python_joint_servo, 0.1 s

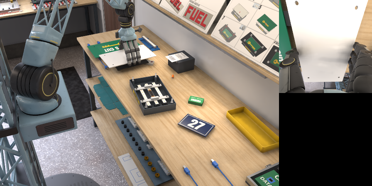R joints -47 38 -8 98 5 46 122, 584 446 68, 0 -4 -100, 9 -100 4, 152, tips 0 -97 173, 30 93 177, 0 93 177, -30 93 177. Torso joints 487. Camera 98 -1019 869, 29 77 -57, 93 -37 -2
arm.servo_j([-0.821, 0.667, -0.145, 1.703, 0.086, 0.806, 2.126])
arm.gripper.move(0.152)
arm.move_thumb(0.000, -0.097, 0.173)
arm.move_index(0.030, 0.093, 0.177)
arm.move_middle(0.000, 0.093, 0.177)
arm.move_ring(-0.030, 0.093, 0.177)
torso.move(0.487)

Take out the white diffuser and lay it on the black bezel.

arm.servo_j([-0.824, 0.675, -0.149, 1.705, 0.094, 0.798, 2.145])
arm.move_thumb(0.000, -0.071, 0.182)
arm.move_index(0.030, 0.079, 0.181)
arm.move_middle(0.000, 0.077, 0.182)
arm.move_ring(-0.030, 0.075, 0.182)
